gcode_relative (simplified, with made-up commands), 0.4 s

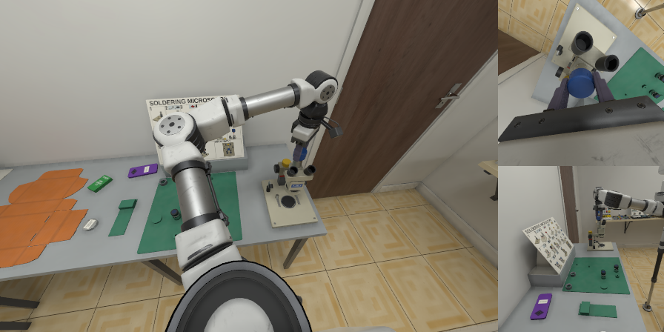R 660 -244 294, 0 0 -100, -71 71 0, 43. Base. Camera 249 -10 679, 69 -9 -71, -13 -99 0

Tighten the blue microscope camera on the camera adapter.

G91 G1 X0.1 Y0.0 Z0.0 A-0.5 B0.3 C-48.1 S36.5
